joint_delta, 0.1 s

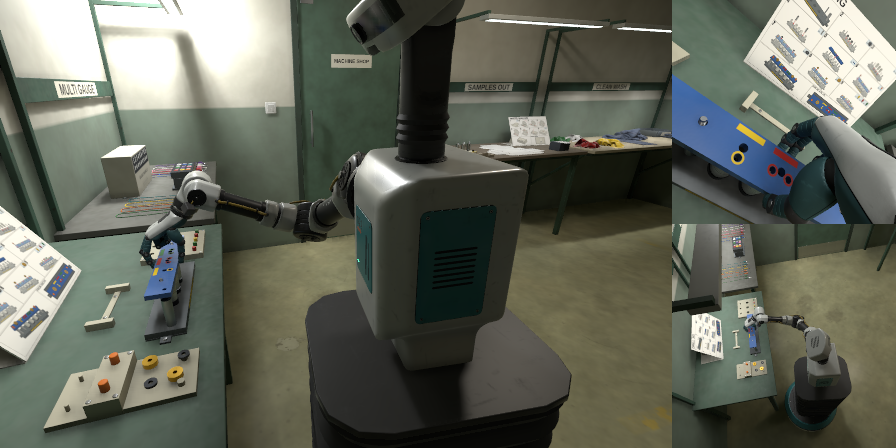R joints 19 53 101 55 -76 2, 505 -459 119, 1 0 -100, 99 13 1, 50, tips 15 14 124, 24 78 125, 6 78 125, -10 43 56, -22 42 51. Torso joints 345. Base. Camera 198 424 555, -16 -91 -38, -98 18 0

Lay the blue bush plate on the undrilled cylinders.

R494497497497507497485t503539488i498479495m499480494r500500500l501500501 B500500500
